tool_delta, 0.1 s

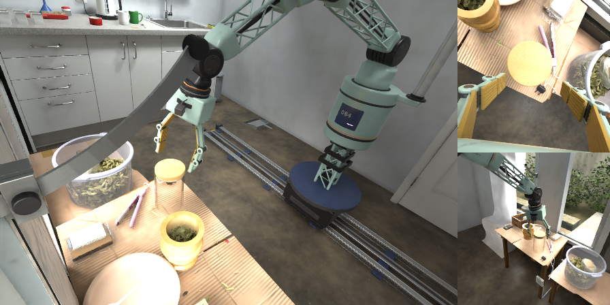R -111 506 678, -20 98 -5, -88 -15 46, 125. Base. Camera 698, 8 56 82, 99 -14 0

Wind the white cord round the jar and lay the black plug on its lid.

R460513488504507513500 B500500500
